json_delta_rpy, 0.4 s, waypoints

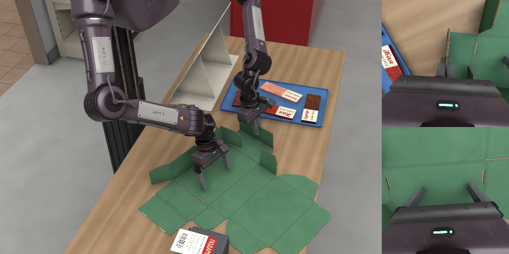R 385 -140 17, 26 -6 -96, -23 -97 0, 110. L 428 91 58, 22 4 -97, -24 -97 -9, 2. Base. Camera 909 -1051 1168, -42 62 -66, 85 52 -5

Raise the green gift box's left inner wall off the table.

{"right": {"position": {"x": -1.2, "y": 0.1, "z": -7.5}, "rotation": {"roll": 0.0, "pitch": 0.3, "yaw": 0.0}}, "left": {"position": {"x": -2.2, "y": -12.2, "z": 1.8}, "rotation": {"roll": 14.1, "pitch": -3.8, "yaw": -0.5}, "grip": 0.01}, "base": {"forward": 0.0, "left": 0.1, "turn_left": 0.0}}
